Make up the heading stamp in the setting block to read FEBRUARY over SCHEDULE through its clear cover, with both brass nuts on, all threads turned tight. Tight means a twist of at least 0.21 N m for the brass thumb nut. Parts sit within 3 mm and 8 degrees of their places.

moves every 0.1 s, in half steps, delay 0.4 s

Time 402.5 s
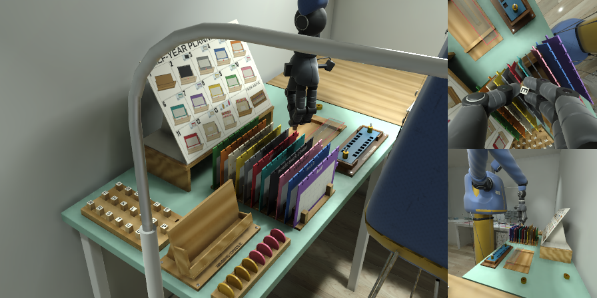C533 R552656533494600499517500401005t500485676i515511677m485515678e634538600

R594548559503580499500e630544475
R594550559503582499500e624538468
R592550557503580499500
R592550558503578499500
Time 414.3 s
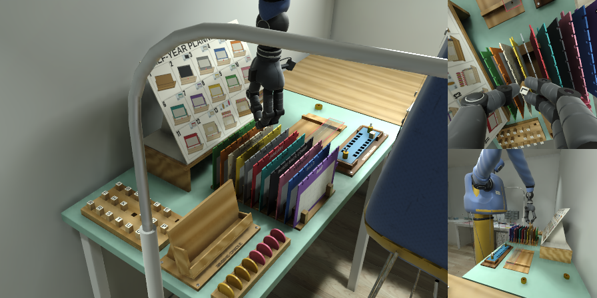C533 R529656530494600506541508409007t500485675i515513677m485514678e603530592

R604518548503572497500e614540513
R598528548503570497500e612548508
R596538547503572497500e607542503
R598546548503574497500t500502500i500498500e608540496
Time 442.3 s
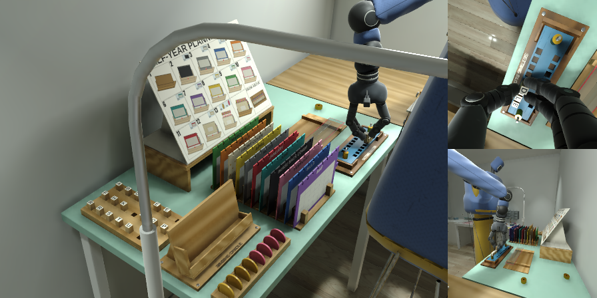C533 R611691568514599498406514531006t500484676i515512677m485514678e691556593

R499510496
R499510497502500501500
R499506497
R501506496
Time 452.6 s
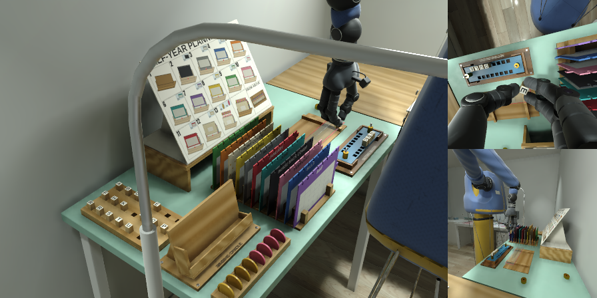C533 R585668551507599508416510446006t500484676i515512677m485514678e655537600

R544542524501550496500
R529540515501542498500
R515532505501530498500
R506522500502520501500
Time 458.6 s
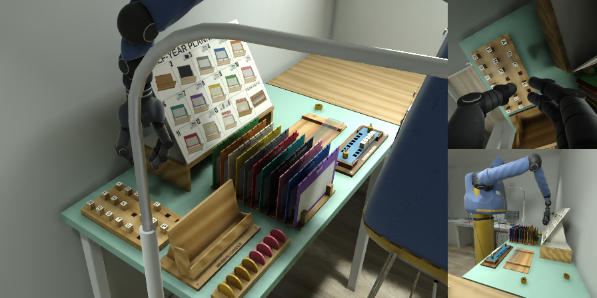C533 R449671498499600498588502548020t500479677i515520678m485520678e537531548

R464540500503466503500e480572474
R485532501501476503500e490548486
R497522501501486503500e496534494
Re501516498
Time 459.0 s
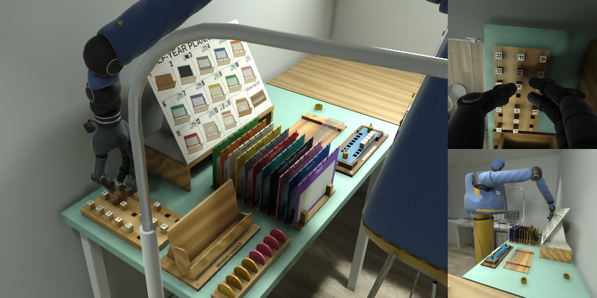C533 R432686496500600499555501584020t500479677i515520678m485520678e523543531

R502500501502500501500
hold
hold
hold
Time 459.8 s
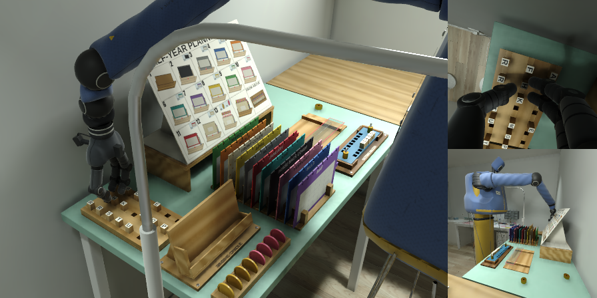C533 R428692496499600500540500591020t500479677i515520678m485520678e520554527

hold
R503508497
R503518497
R501522498
R501518498t500504500i500495500m500496500
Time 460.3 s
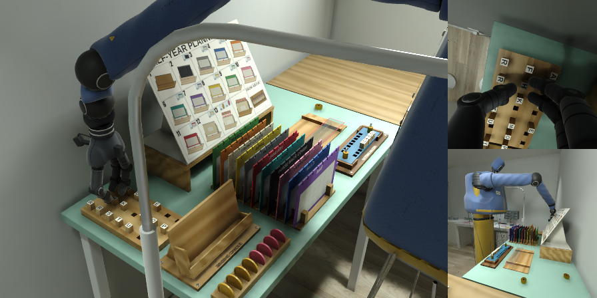C533 R428693496499600500541500591020t500479677i515520678m485520678e520554527

R501510498t500505500m500495500
Rt500505500i500494500
R503498499t500501500i500499500m500499500e499518502
Rt500503499i500497499m500498499e505522504
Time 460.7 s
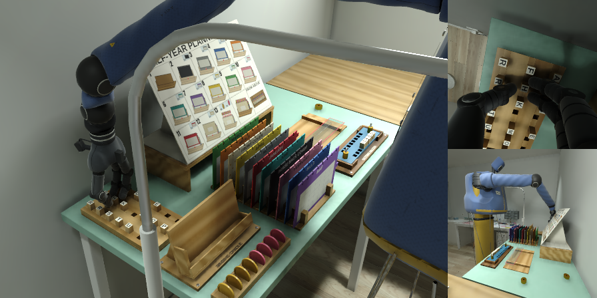C533 R428697496500600500540500591019t500479677i515520678m485520678e520557527

R501486498t500505498i500496498m500496499e502518505
R501470496e506504506
R506456500500512500500e508490513
R517450500500526500500m500496499e513484524
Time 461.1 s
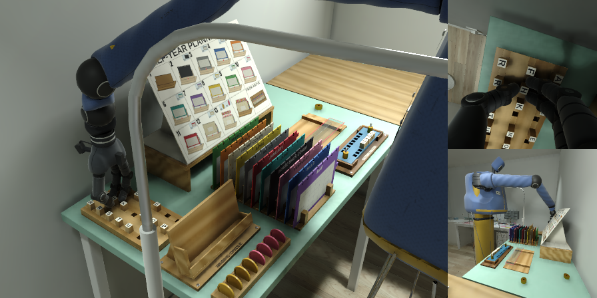C533 R428698496500600500541500591010t500483677i515515678m485516678e520559527

R545442499497544501500i500499500e532472552
R578442502497560501500e552468580
R600440506497570501500e567476592
R609442503496574501500e573488592
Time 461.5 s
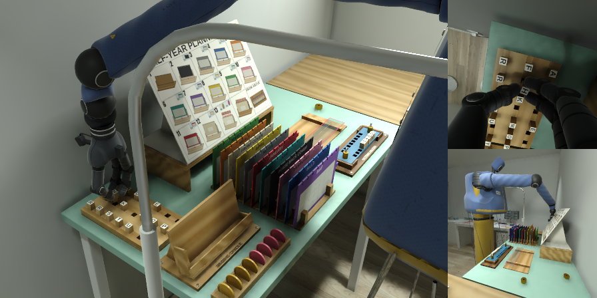C533 R429691496499600500547500589006t500485676i515512677m485515678e522558530

R614442503496574499500
R612442502498576499500
R611448504498576499500
R610448512498576499500
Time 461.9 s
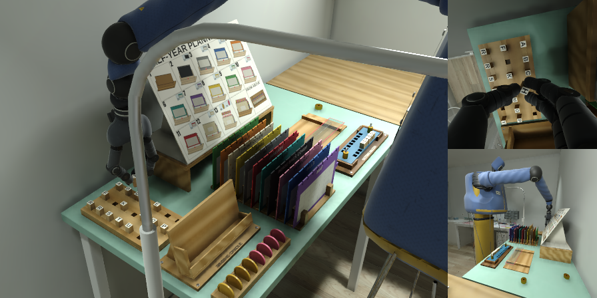C533 R450677497496600499585504552006t500485676i515512677m485515678e538551552

R606452523498574499500e573468556
R604458531498572499500e571432545
R607464539499572497500e572412536
R612470544499576497500e581430540
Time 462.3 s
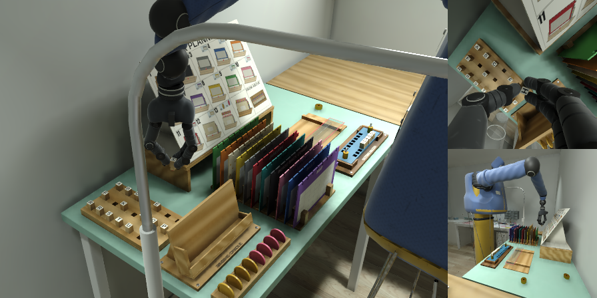C533 R472666499494600500600506503006t500485676i515512677m485515678e551549566

R610482548500576500500e589470547
R611492551501576498500e592496550
R611498551501574498500e585476537
R610500550503576499500e583462530
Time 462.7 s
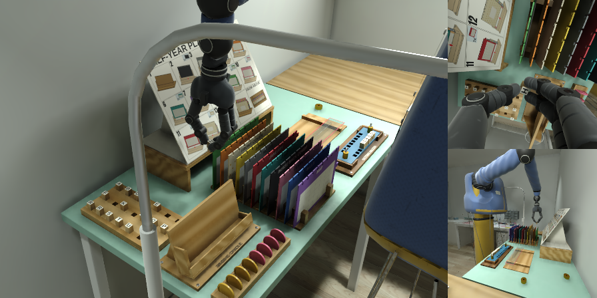C533 R495657507492600503586508449006t500485676i515512677m485515678e568536577

R610498548503576499500e587480529
R611498551503576499500e597500533
R611500551501574496500e601508532
R611500553501576496500e608510530
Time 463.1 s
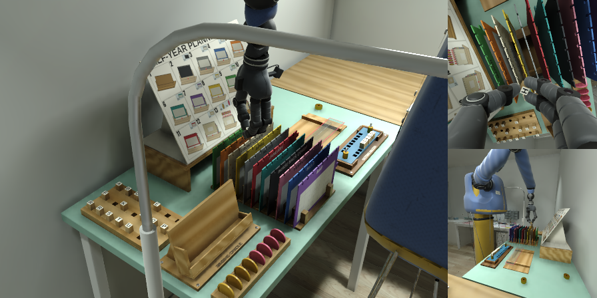C533 R523656520494600507536509407006t500485676i515512677m485515678e592527588

R609502552503576497500m500495498e609512527
R610506550503576497500e613516522
R606520549503576497500e613528517
R602536547501578496500e612540513
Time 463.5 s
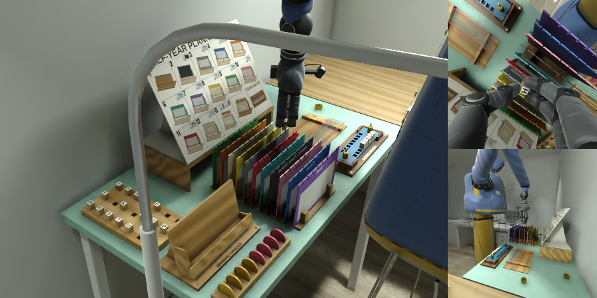C533 R548656532499599510479510403006t500485676i515512677m485515678e615527595

R598550546502576494500e609548511
R593558544502574494500e604554506
R587564542503574497500e604554501
R588564540503574497500e612552496
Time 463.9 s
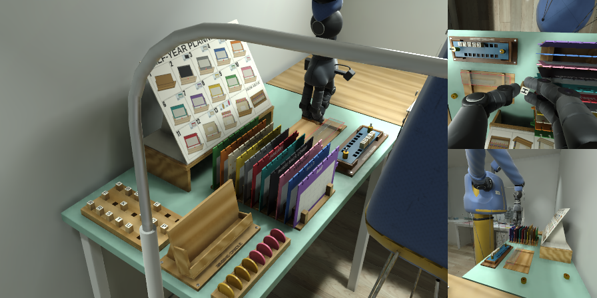C533 R569660543505599510433511426006t500485676i515512677m485515678e634530598

R583558536501566496500e606546489
R571552532501558496500
R551546525501548498500e573544486
R533544514501540498500e555542490
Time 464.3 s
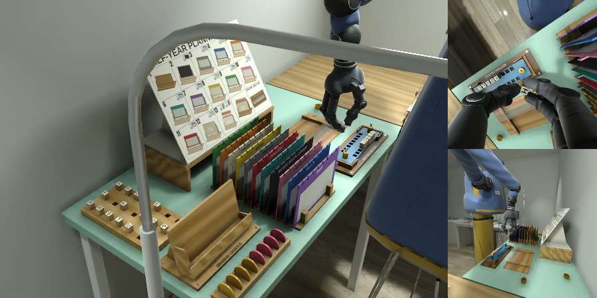C533 R590674553512599505404513476006t500485676i515512677m485515678e658541600

R517534506503530499500e527524495
R506524500503520499500
R501512498500510500500
hold
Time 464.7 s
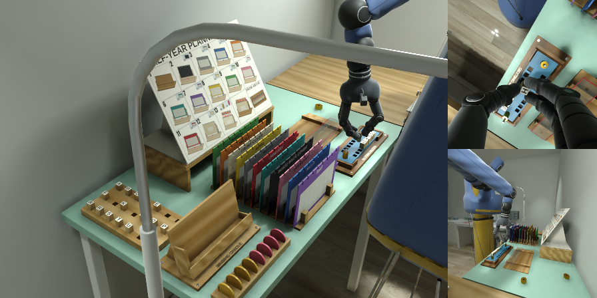C533 R604686560515599499403515518006t500485676i515512677m485515678e677551597

hold
hold
hold
hold
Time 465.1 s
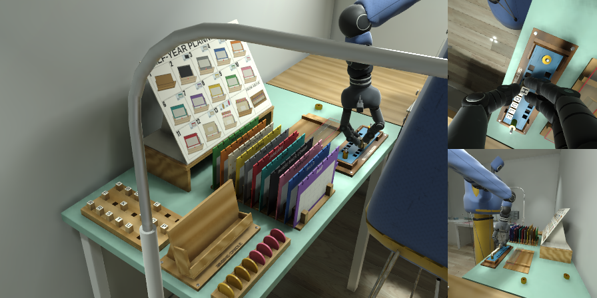C533 R605691561516599497406516531006t500485676i515512677m485515678e679555597

hold
R497494497
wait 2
R499498496
hold
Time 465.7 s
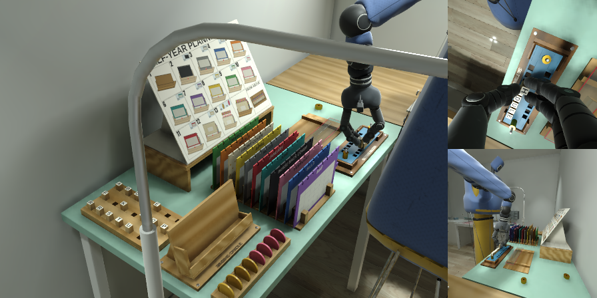C533 R605691561515599497406516531006t500485676i515512677m485515678e680555597

R501500496502500501500
R504506495506496502500
R504510495506496502500
R504510495
R501508496502498501500
R501506498
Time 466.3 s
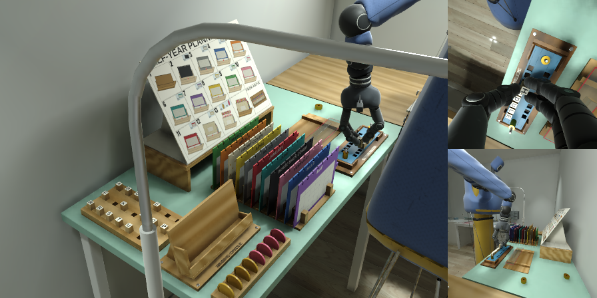C533 R605691561515599498406515530006t500485676i515512677m485515678e679555597

R501504498500500500500
R501504498
R499504497
hold
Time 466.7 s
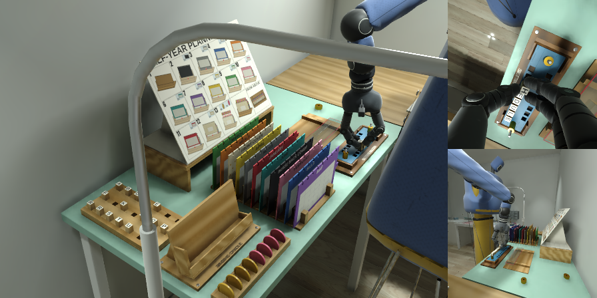C533 R606694561514599500405514529006t500485676i515512677m485515678e679557597

hold
R501498496t500502499
Rt500501500m500498499
Rt500499500i500501500m500501500
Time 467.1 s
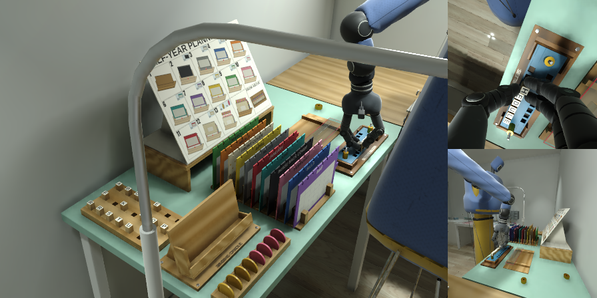C533 R606695561514599500405514529006t500485676i515512677m485515678e679557597

Rt500498500i500502500m500502500
Rt500497500i500504500m500503500
Rm500503500
Rt500498500i500503500m500502500
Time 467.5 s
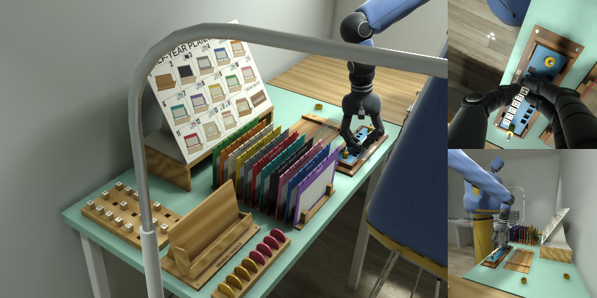C533 R606696561514599500405514529006t500485676i515512677m485515678e679557597

Rt500498500i500503501
R499496497t500497500i500504501m500502500
R499482497i500504501
R499464497500498500500t500498500
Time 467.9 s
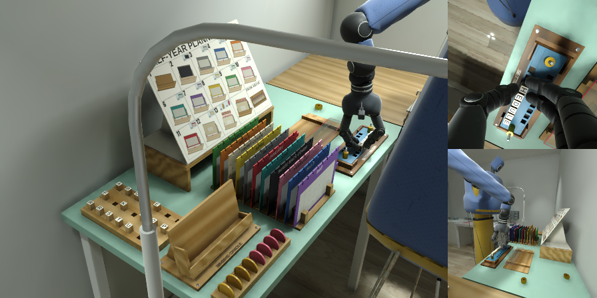C533 R606696561514599500405514529012t500482676i515515677m485518678e679557597

R483448488500484500500
R462438476500464500500i500501500e465468509
R438428465502444501500e435458515
R422418457499430502500e417452513
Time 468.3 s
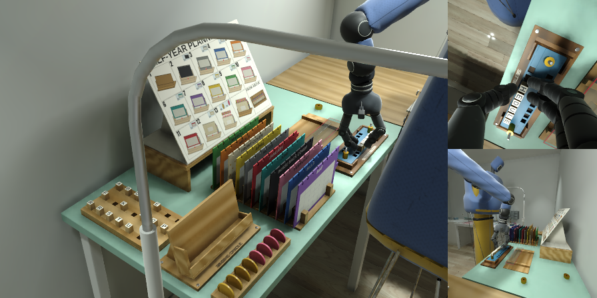C533 R606694561514599500405514529017t500479676i515519678m485520678e679557597

R417414453499424502500e412448509
R417416453499422502500e413446505
R415428452497422501500e409450499
R408442450497422501500
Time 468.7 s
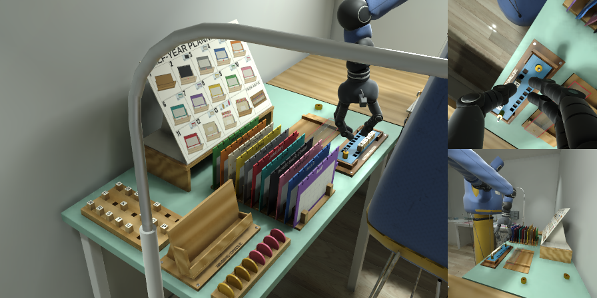C533 R595679555512599505401512496019t500479676i515520678m485520678e666547599

R397462444497422501500
R391480442497424501500e381482487
R389490441497424501500e388488485
R392492440497424501500e398494482
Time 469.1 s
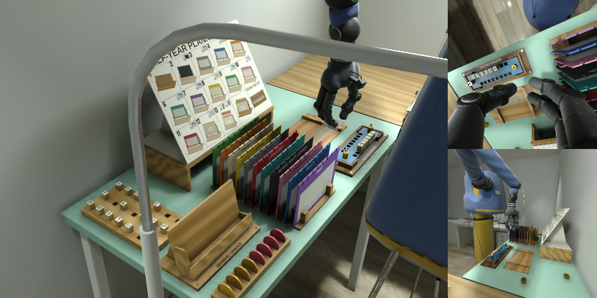C533 R579664547507599510416511447019t500479676i515520678m485520678e649537600

R392492440497422501500e402494477
R391490442496424501500
R389490441496424501500
R391492442497422501500e415498470
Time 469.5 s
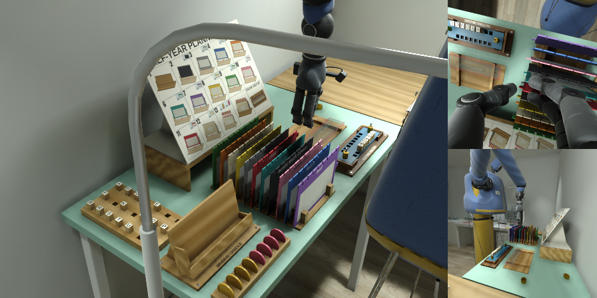C533 R555658534500599511461510408019t500479676i515520678m485520678e621531597

R391490444497424501500e415494463
R389490443497424501500e419494460
R385492446497422501500
R385490454498422499500
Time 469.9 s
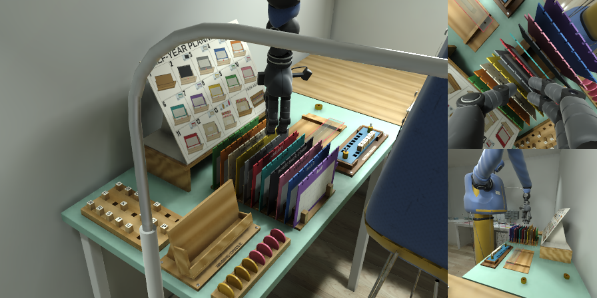C533 R527657520496600507528508404019t500479676i515520678m485520678e591529588

R382490466498422499500e425492450
R377492475500420500500e426488446
R378496484500422500500e427490442
R379502488500422500500e427492438
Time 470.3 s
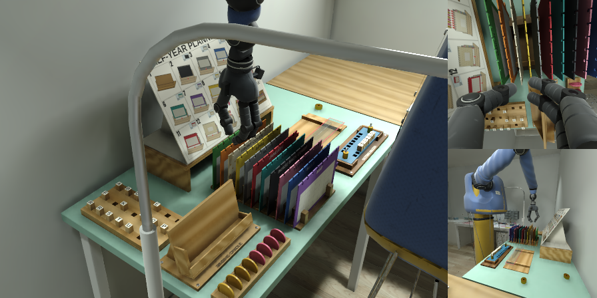C533 R505655509494600503573506431019t500479676i515520678m485520678e576528580

R388522492502420501500
R405548493502418501500
R424576494501420503500
R437596497501422503500
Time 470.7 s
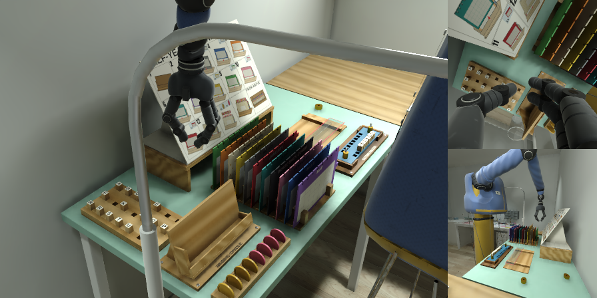C533 R478654503497600499599503485019t500479676i515520678m485520678e558525566

R452600498504428501500e442546443
R461590497503436503500e449540446
R467574497503448503500e463546461
R475560499503458503500e477558481
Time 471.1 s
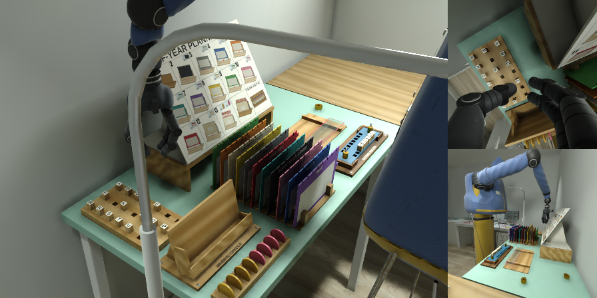C533 R456664501499600498589502546019t500479676i515520678m485520678e541528552

R484546498501470503500e483554488
R489530500501480503500e489532490
R494514498e494518494
R501502498502498501500
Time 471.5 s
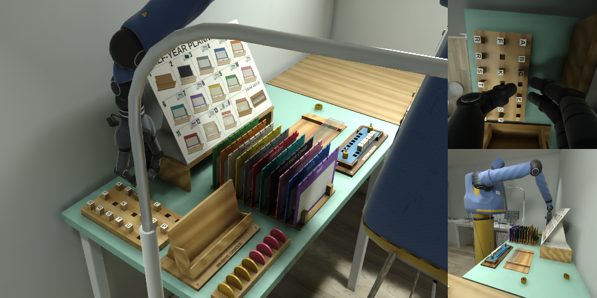C533 R446685500500600499556501583019t500479676i515520678m485520678e529538539

hold
hold
hold
hold
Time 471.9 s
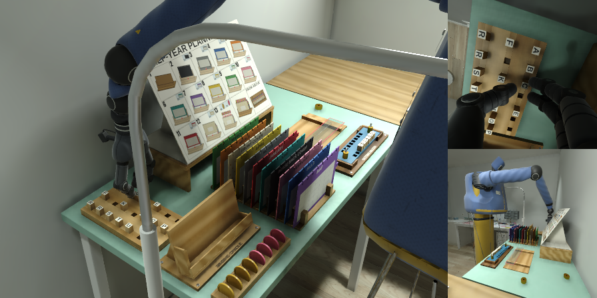C533 R442692500499600499541501591019t500479676i515520678m485520678e527545537

R501500498
R503500499
hold
hold
hold
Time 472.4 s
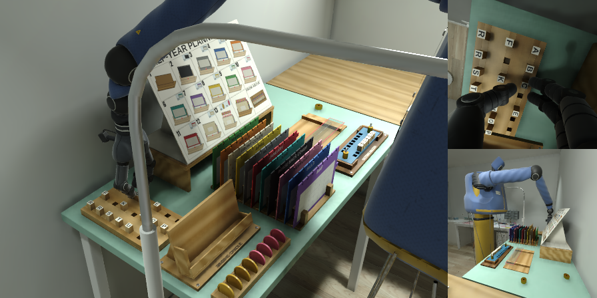C533 R443692501499600500541500591019t500479676i515520678m485520678e527544537

R501508496500498500500e501522504
R501518496e499538504
R499522496e499540504
R499518497t500503500i500496500m500496500e501534504
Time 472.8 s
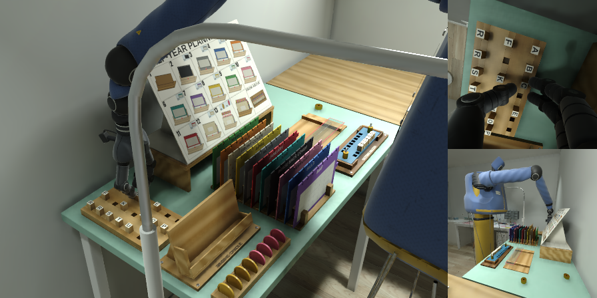C533 R443693501499600500541500591019t500479676i515520678m485520678e527545537

R501510498t500504500i500495500e499522502
R501502496m500496500e498512499
R499498496t500504500i500495500m500495500
R501500496t500500501i500499500m500499500
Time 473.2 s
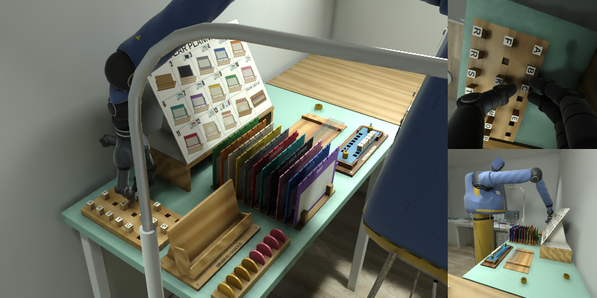C533 R443697501499600500540501592019t500479676i515520678m485520678e527550538

R501484498t500503499i500497499m500497499
R501468498500502500500t500504499i500497499m500497499
R505454498500514500500t500505498i500496499m500496499
R513446498500528500500
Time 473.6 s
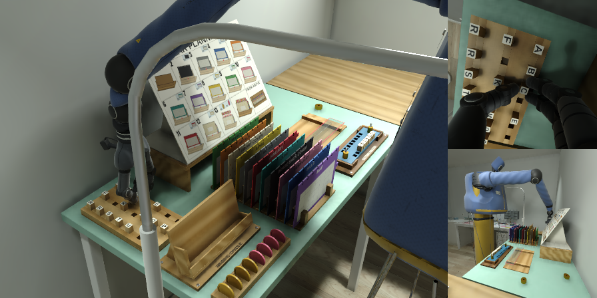C533 R443698500499600500540500592010t500483676i515515678m485515678e527552539

R534428500498548499500m500496499
R556412499497564501500
R568404499497572501500m500495498
R575402497497578501500
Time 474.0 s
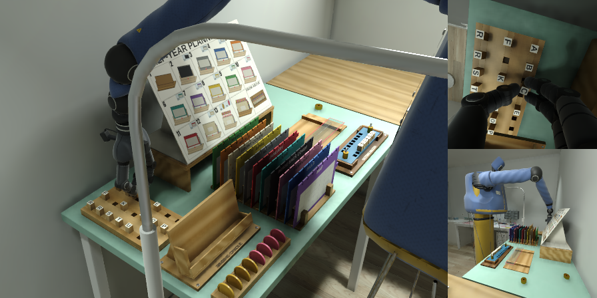C533 R444691500499600500547501588006t500485676i515512677m485515678e529549540

R584414498498580499500e565472562
R592432497496580499500
R601454496498578499500
R611472499498576499500
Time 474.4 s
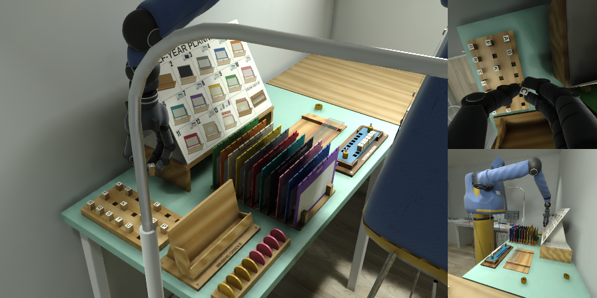C533 R456671501496600499583504555006t500485676i515512677m485514678e540541554

R617484510498578499500e576506559
R618488526500580500500e580502556
R620490539500582500500e583472547
R615496546500580500500e586468544
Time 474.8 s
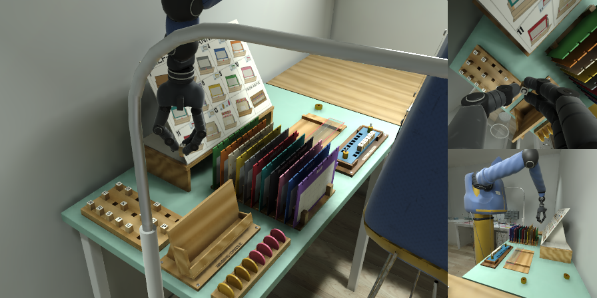C533 R481657501493600500599507490006t500485676i515511677m485514678e560537572

R614498549501580498500e586468539
R613500551501580498500e589462536
R613500551501580498500e592476535
R615500552501580498500e601498538
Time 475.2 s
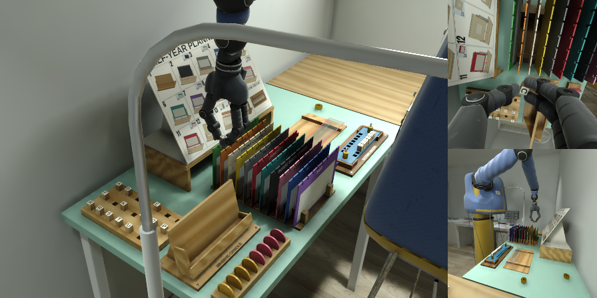C533 R503655508492600503579508440006t500485676i515511677m485514678e574534580

R613498553503580499500e600506534
R613500551503580497500e605508533
R613500551503580497500e609508528
R611500551503580497500
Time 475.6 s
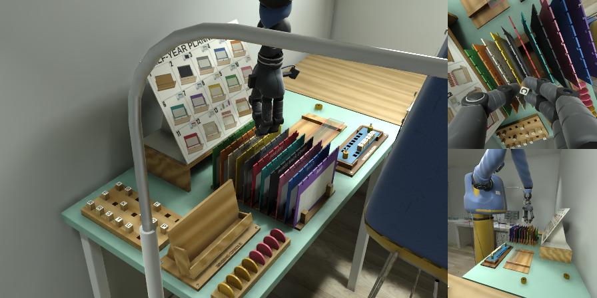C533 R532656522494600507522509403006t500485676i515511677m485514678e600528591

R608508549503578497500e621536524
R602520547501578496500e617544517
R598536546502578494500
R594552545502578494500
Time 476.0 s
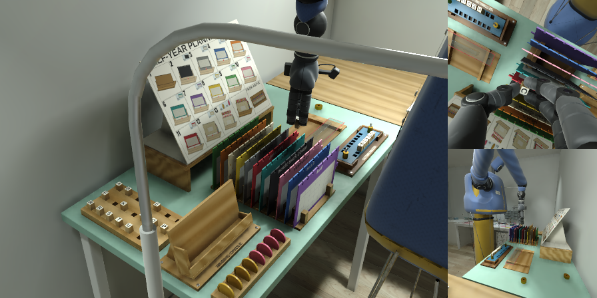C533 R554656533499599510469509405006t500485676i515511677m485514678e617528596

R589566543501578496500e606554502
R587572542503578497500
R580570537503574497500
R571562532501566496500
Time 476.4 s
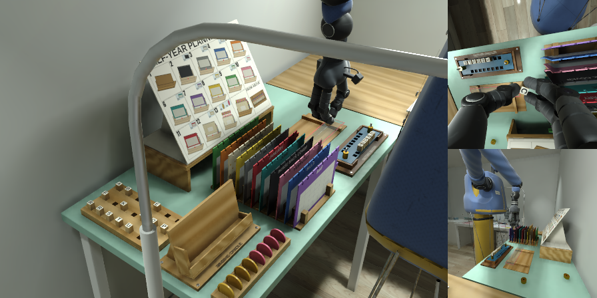C533 R577662544507599509420511440006t500485676i515511677m485514678e643536600

R555554524501556496500
R537550515501546498500e544528490
R519540507503534499500
R508528503502522501500
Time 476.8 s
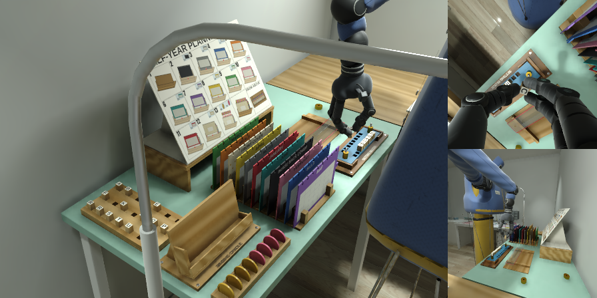C533 R597680555514599502401514500006t500485676i515511677m485514678e670551599

R503516497500512500500
hold
R501498498
hold
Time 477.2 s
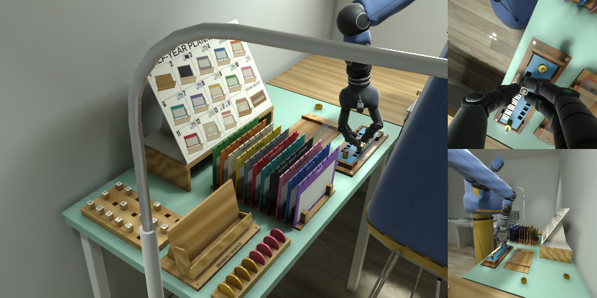C533 R603689557515599499405515526006t500485676i515511677m485514678e675555598

hold
hold
hold
R497496497
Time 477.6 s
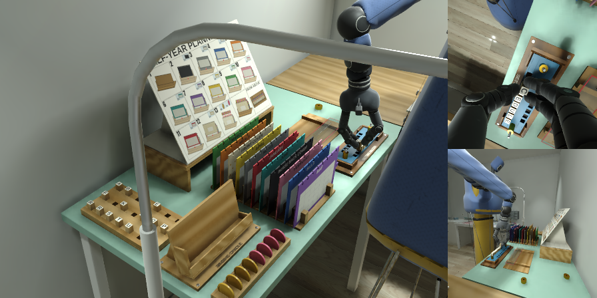C533 R603691557515599498406515530006t500485676i515511677m485514678e676556598

hold
R498496495
R499496496
hold
R501498498
R501506498502502501500
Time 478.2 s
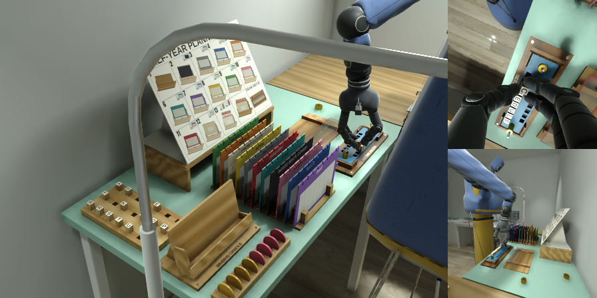C533 R603691557515599498406515530006t500485676i515511677m485514678e676556598

R501512498
R501510498
R501506498
R501506496
R499506496
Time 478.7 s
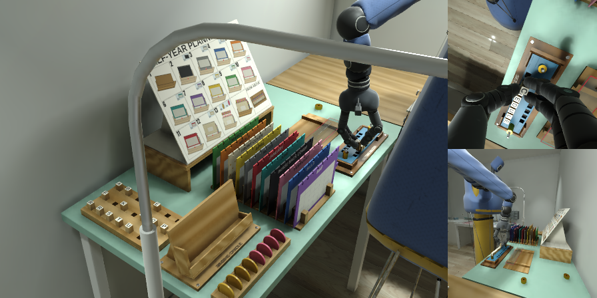C533 R603692557515599499406515531006t500485676i515511677m485514678e675557598

R499504497
R501504498
hold
hold
